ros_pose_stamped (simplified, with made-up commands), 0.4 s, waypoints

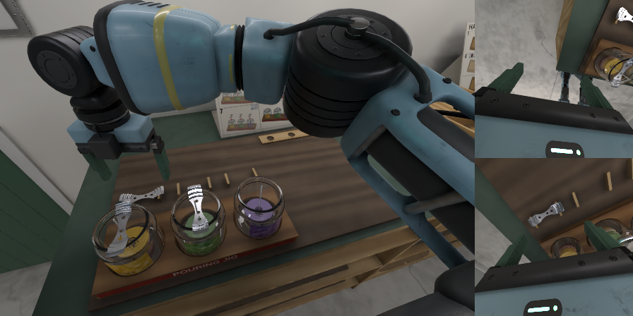R 527 97 116, 0 0 -100, -27 -96 0, 108. L 404 303 193, 0 1 -100, -1 -100 -1, 108. Base. Head -16 42. Camera 211 -23 404, 71 -20 -68, -28 -96 0
right_pose: {position: {x: 0.5266, y: 0.0968, z: 0.1158}, orientation: {x: -0.991, y: 0.134, z: 0.002, w: 0.000}}
right_gripper: {position: 0.1082}
left_pose: {position: {x: 0.4037, y: 0.3034, z: 0.1927}, orientation: {x: -1.000, y: 0.003, z: 0.001, w: 0.004}}
left_gripper: {position: 0.1082}
base: {forward: 0.0000, left: 0.0000, turn_left: 0.000}
head: {pan: -0.279, tilt: 0.742}

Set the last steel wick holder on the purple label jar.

right_pose: {position: {x: 0.5486, y: 0.1170, z: 0.0729}, orientation: {x: -1.000, y: 0.002, z: 0.000, w: 0.003}}
left_pose: {position: {x: 0.4036, y: 0.3030, z: 0.1922}, orientation: {x: -1.000, y: 0.003, z: 0.000, w: 0.003}}
base: {forward: 0.0000, left: -0.0002, turn_left: 0.000}
head: {pan: -0.276, tilt: 0.740}
